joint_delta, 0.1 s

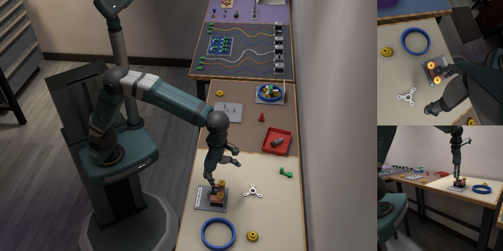R joints -36 17 90 73 141, 477 313 119, 15 58 -80, -21 -77 -60, 96, tips 15 1 125, 25 116 119, 2 112 124. Torso joints 489. Base. Camera 1146 -166 1117, -65 33 -68, 50 87 -5

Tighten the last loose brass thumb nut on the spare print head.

R500466486543503495t500499500i499485505m503491501 B500500500
